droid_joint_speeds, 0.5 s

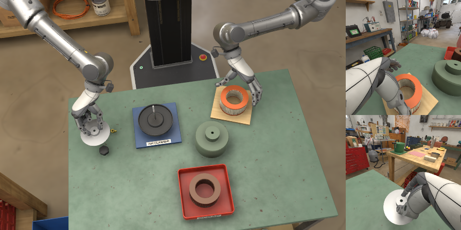R joints 103 73 -114 108 -125 68 -30, 652 -376 114, 45 14 -88, 29 -96 0, 14, tips 15 30 134, 17 71 136, 7 49 68, -11 47 60. L joints 66 53 -64 122 -143 98 -45, 592 145 76, 35 -30 -89, -64 -76 0, 104, tips 7 27 125, 25 -128 125, 7 -129 125, -11 -130 121. Torso joints 691. Base. Camera 1233 -156 1236, -46 5 -89, 17 98 -4

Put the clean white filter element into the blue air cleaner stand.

[0.00, 0.00, 0.00, 0.00, 0.00, 0.00, 0.00, 1.00, 0.000, 0.000, 0.000, 0.000, 0.000, 0.000, 0.000, 0.000, 0.000, 0.000, 0.000, 0.000, -0.05, -0.02, -0.04, -0.02, -0.08, -0.04, 0.02, 0.00, 0.001, -0.006, 0.003, 0.000, 0.017, 0.011, 0.000, 0.016, 0.011, 0.000, 0.016, 0.010, 0.000, 0.000, 0.000, 0.000]
